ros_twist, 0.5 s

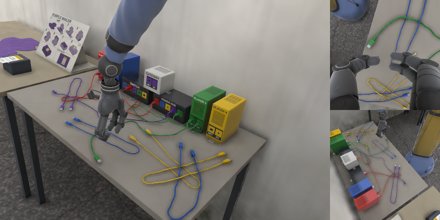R 289 -631 95, 3 -1 -100, 92 -40 3, 23, tips 0 -23 159, 15 22 160, -15 22 160. Base. Camera -518 -732 673, 86 -9 -50, -4 -99 11

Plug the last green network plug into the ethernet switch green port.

twist: {linear: {x: -0.044, y: 0.086, z: -0.022}, angular: {x: 0.03, y: 0.04, z: -0.58}}
gripper: {position: 0.023}
thumb: {thumb_x: 0.000, thumb_y: 0.000, thumb_z: 0.000}
index: {index_x: 0.000, index_y: 0.000, index_z: 0.000}
middle: {middle_x: 0.000, middle_y: 0.000, middle_z: 0.000}
cmd_vel: {linear: {x: 0.000, y: 0.000}, angular: {z: 0.000}}
